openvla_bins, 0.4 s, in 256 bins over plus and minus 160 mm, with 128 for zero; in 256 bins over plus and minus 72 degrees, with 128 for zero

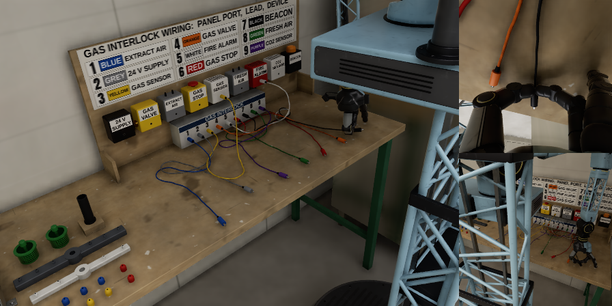R 467 -87 1473, 19 82 54, 46 -56 69, 0, tips 0 -12 157, 30 105 172, 0 9 160, -30 98 175. Base. Camera 757, -9 -85 -53

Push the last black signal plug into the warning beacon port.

126 112 118 128 128 128 0 128 127 129 128 123 131 128 132 131 128 127 129 128 128 128
